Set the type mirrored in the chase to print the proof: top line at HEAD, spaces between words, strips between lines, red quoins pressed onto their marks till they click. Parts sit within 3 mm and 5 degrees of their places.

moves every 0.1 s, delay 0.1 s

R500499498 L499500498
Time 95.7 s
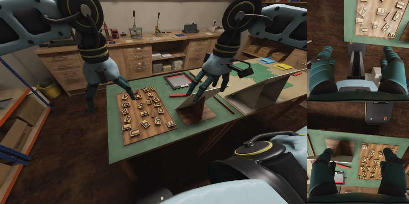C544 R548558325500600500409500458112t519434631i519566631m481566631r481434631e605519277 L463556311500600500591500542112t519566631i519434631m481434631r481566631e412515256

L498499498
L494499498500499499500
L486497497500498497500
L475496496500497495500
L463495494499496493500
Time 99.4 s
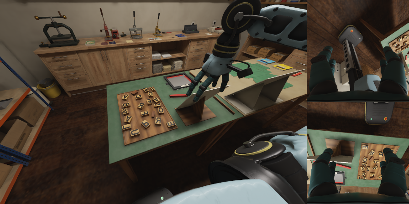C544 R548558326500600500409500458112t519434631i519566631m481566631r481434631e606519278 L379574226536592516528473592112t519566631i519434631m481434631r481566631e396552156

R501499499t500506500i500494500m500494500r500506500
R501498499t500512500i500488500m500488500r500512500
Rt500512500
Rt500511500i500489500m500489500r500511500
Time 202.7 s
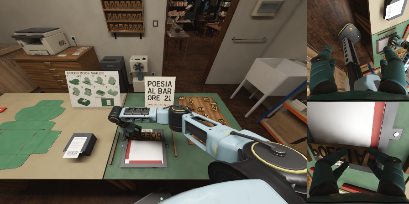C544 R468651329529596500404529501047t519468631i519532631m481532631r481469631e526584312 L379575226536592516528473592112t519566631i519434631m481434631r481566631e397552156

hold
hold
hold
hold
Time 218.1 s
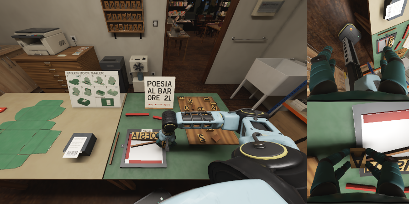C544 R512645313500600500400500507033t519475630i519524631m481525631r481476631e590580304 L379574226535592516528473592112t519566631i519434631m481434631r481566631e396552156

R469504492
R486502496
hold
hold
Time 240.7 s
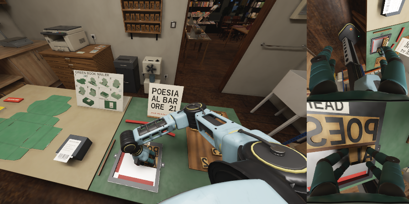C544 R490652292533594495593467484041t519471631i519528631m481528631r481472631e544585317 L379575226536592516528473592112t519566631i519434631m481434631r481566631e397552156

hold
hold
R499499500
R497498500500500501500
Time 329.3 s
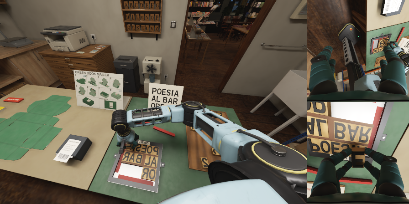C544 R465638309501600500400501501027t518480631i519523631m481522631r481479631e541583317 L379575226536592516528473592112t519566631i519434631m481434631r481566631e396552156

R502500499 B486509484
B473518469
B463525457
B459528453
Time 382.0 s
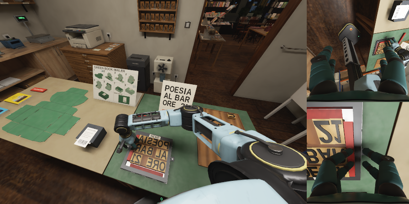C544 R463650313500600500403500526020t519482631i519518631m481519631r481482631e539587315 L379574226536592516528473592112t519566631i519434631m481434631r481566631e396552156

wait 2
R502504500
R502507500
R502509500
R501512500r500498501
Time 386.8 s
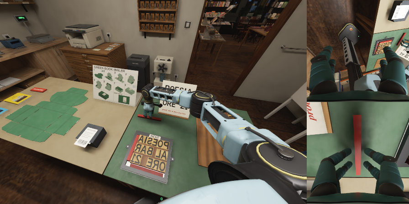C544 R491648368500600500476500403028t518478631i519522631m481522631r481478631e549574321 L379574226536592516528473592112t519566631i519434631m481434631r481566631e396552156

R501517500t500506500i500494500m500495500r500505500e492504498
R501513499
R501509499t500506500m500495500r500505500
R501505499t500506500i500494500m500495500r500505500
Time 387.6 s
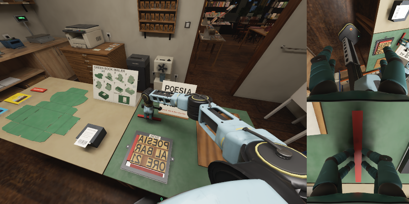C544 R491655368500600500476500403015t518485632i519516632m481516632r481485632e546577321 L379574226536592516528473592112t519566631i519434631m481434631r481566631e396552156

Rt500511495i500484493m500485494r500513494
R502497499t500511495i500483493m500484493r500514494
R502491499
R502483500
R501475500
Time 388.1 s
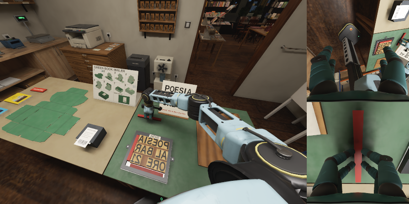C544 R491654368500600500476500403013t518486631i519515631m481515631r481486631e547576321 L379574226536592516528473592112t519566631i519434631m481434631r481566631e396552156

R501474495
R500479486
R500486468
R499489448
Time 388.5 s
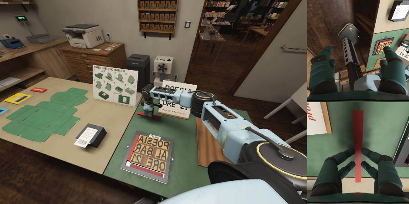C544 R491646367500600500476500403013t518486631i519515631m481515631r481486631e550573322 L379574226536592516528473592112t519566631i519434631m481434631r481566631e396552156

R499492431e532499497
R499495421499501500500e528500496
R499498417499501500500
R499500416
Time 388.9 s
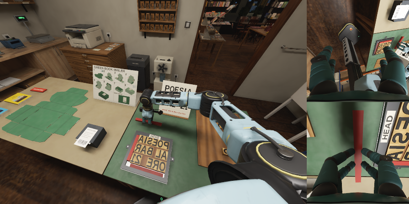C544 R490643348500600501476501403012t518486631i519515631m481515631r481486631e560573321 L379574226536592516528473592112t519566631i519434631m481434631r481566631e396552156

R499500417
R499501417
R498500417499501500500
R498501416
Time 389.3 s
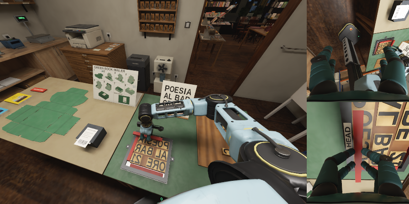C544 R489643321500600501475501403012t518486631i519515631m481515631r481486631e564576319 L379575226536592516528473592112t519566631i519434631m481434631r481566631e396552156

R498501418e482516497
R498501422498501500500
R499501433
R500501450
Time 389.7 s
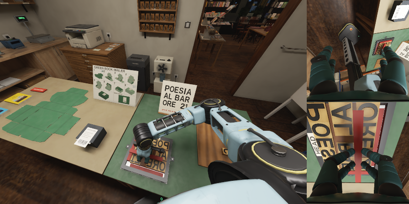C544 R488644294500600501474501403012t518486631i519515631m481515631r481486631e560581318 L379574226536592516528473592112t519566631i519434631m481434631r481566631e396552156

R501501468
hold
hold
hold
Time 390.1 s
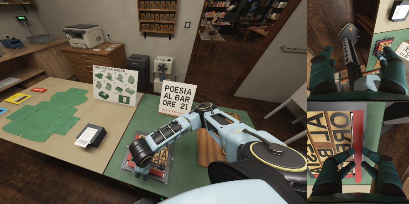C544 R487644281500600500474500404012t518486631i519515631m481515631r481486631e555585317 L379574226536592516528473592112t519566631i519434631m481434631r481566631e396552156

hold
R501507499
R501514499500499500500
R501516500
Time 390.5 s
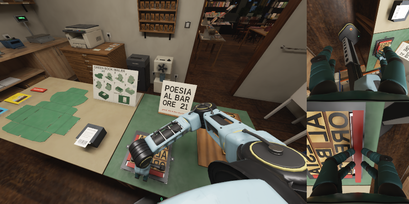C544 R487645280500600500474500404012t518486631i519515631m481515631r481486631e555585317 L379574226536592516528473592112t519566631i519434631m481434631r481566631e396552156

R502513501
R502507503t500510497
R503503505
R503501506
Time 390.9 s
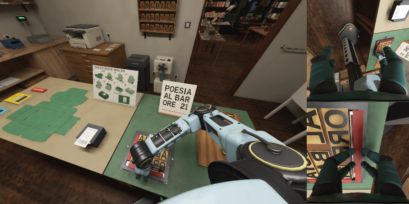C544 R487649281500600500475500403013t518486631i519515631m481515631r481486631e555586316 L379574226536592516528473592112t519566631i519434631m481434631r481566631e396552156

R503501506
R502502503
R501502500t500507497i500487495m500488495r500510496
R501502499t500502499i500496499m500496499r500503499
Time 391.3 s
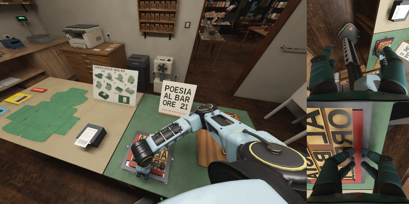C544 R488650283500600500474500403013t518486631i519515631m481515631r481486631e556586316 L379574226536592516528473592112t519566631i519434631m481434631r481566631e396552156

Rt500499500i500501500m500501500r500499500
Rt500497500i500503500m500503500r500497500
Rt500497500i500504500m500504500r500497500
Rt500497500
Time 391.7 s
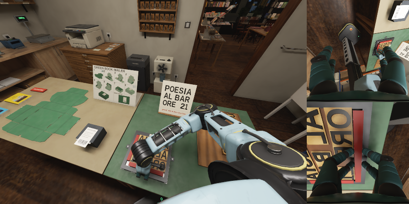C544 R488650283500600500474500403017t518484631i519518632m481517631r481484631e556586316 L379574226536592516528473592112t519566631i519434631m481434631r481566631e396552156

Ri500501500m500501500r500499500
R501500499m500499500
R501499499t500499500
R501494498t500499500
R500489496
R498490490
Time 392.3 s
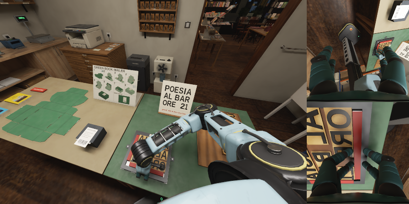C544 R488650282500600500474500403021t518482631i519519632m481518631r481482631e556586316 L379574226536592516528473592112t519566631i519434631m481434631r481566631e396552156

R497496484
R497504486
R499509491r500499500
R500509497m500501500
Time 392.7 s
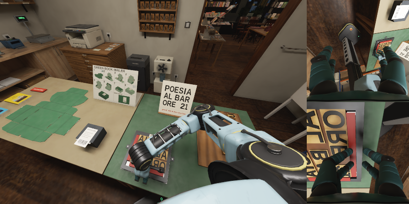C544 R487648279500600500475500403022t518481631i519519632m481518631r481482631e553587316 L379574226536592516528473592112t519566631i519434631m481434631r481566631e396552156

R502507499
hold
hold
hold
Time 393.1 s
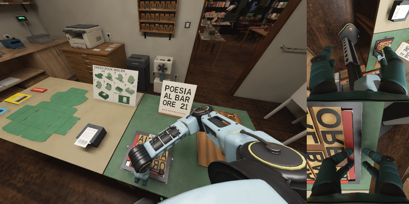C544 R487651278500600500475500403021t518482631i519519632m481519631r481482631e553588315 L379574226536592516528473592112t519566631i519434631m481434631r481566631e396552156

R501504499
R501507499
R501510499
R501512500
R501513499r500499501
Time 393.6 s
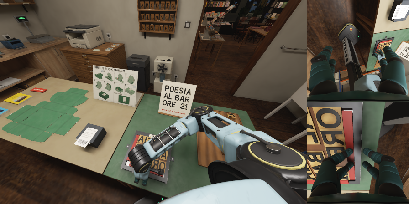C544 R486651278500600501474501403021t518482630i519519632m481519631r481482630e552588315 L379574226536592516528473592112t519566631i519434631m481434631r481566631e396552157

R502513499
Rr500498502
Rt500498502
Rt500500501i500495498m500495499r500501501
Rt500503499i500489496m500489496r500507498
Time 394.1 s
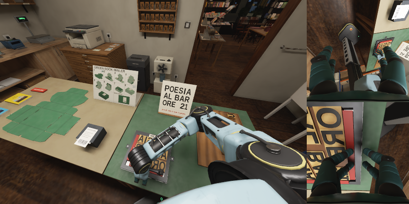C544 R486651279501600502474502403020t518483630i519519632m481519631r481483630e552588316 L379575226536592516528473592112t519566631i519434631m481434631r481566631e396552157

Rt500507498i500484494m500485494r500512496
R501512498
R501506496i500493498
R501497495i500499500m500499500r500507499
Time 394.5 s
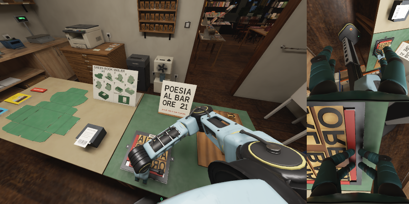C544 R486652279501600502474502403003t519487627i519506627m481506627r481487627e552588315 L379574226536592516528473592112t519566631i519434631m481434631r481566631e396552156

R500487494t500501502i500504502m500503502r500500501
R501478496t500495503i500515505m500513505r500490504
R501467500t500482503i500525504m500523504r500479504
R502460503t500472502i500533503m500533503r500468503
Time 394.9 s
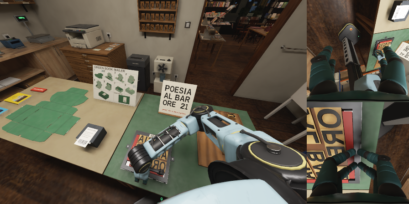C544 R487649278500600500475500403005t518487629i519508628m481509628r481490628e553588316 L379574226536592516528473592112t519566631i519434631m481434631r481566631e396552156

R502450507t500468501i500535501m500535501r500465501
R502441511r500475500
R502440513
R502447514t500496499
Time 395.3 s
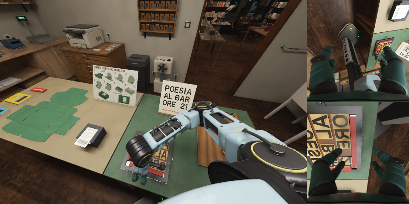C544 R487633280500600500474500403075t518453632i519545632m481545632r481455632e553582318 L379574226536592516528473592112t519566631i519434631m481434631r481566631e396552156

R502462512
R502479510
R502492506
hold
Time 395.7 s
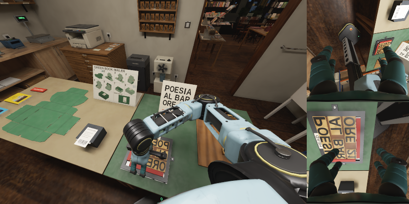C544 R487619284500600500474500403085t518449631i519550631m481550631r481450631e553576321 L379574226536592516528473592112t519566631i519434631m481434631r481566631e396552156

R501500501
hold
hold
hold
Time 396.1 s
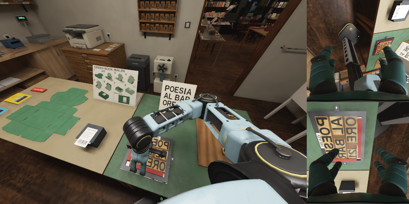C544 R487619285500600500474500403085t518449631i519550631m481550631r481450631e553575321 L379574226536592516528473592112t519566631i519434631m481434631r481566631e396552156

hold
hold
hold
hold
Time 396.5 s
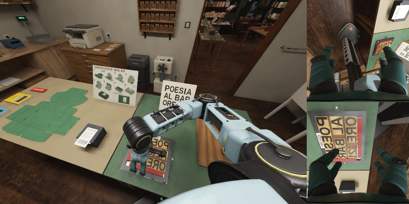C544 R487619285500600500474500403085t518449631i519550631m481550631r481450631e553575321 L379574226536592516528473592112t519566631i519434631m481434631r481566631e396552156

hold
hold
hold
hold
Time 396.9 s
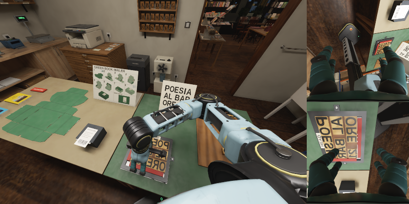C544 R487619285500600500474500403085t518449631i519550631m481550631r481450631e553575321 L379574226536592516528473592112t519566631i519434631m481434631r481566631e396552156

done
